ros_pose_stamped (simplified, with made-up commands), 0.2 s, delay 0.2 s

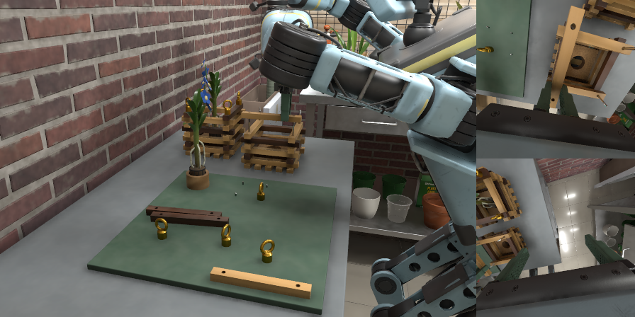R 534 -284 287, 0 0 -100, 0 -100 0, 110. L 430 56 156, 0 0 -100, 2 -100 0, 17. Base. Camera 253 1066 433, 27 -89 -36, -96 -29 0
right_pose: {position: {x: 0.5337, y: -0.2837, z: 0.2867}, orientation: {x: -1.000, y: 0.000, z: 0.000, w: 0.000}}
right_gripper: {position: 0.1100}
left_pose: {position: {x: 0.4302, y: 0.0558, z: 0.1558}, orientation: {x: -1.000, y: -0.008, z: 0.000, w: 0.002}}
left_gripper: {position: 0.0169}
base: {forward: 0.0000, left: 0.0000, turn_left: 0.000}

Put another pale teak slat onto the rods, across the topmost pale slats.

right_pose: {position: {x: 0.5336, y: -0.2838, z: 0.2867}, orientation: {x: -1.000, y: 0.000, z: 0.000, w: 0.000}}
left_pose: {position: {x: 0.4281, y: 0.0559, z: 0.1539}, orientation: {x: -1.000, y: -0.008, z: -0.001, w: 0.002}}
left_gripper: {position: 0.0000}
base: {forward: 0.0000, left: -0.0001, turn_left: 0.000}
